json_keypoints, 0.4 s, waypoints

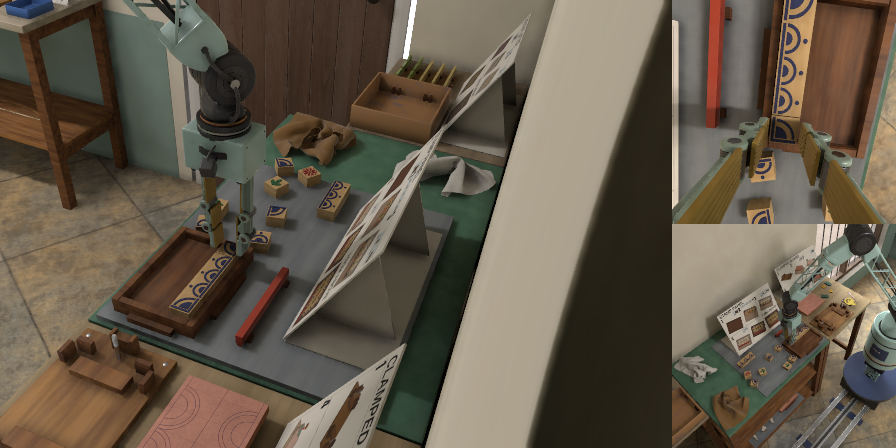R 576 -442 905, 0 0 -100, 2 100 0, 44. Base. Camera -201 -897 1645, 75 24 -61, 35 -93 7
{"arm": {"points": [576.5, -442.3, 1025.3, 575.9, -474.1, 905.3, 577.0, -410.6, 905.3]}, "base": [0.0, 0.0, 0.000]}

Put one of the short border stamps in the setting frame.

{"arm": {"points": [605.7, -452.5, 1040.8, 590.6, -480.8, 920.9, 620.8, -424.8, 920.8]}, "base": [0.1, 0.0, 0.000]}
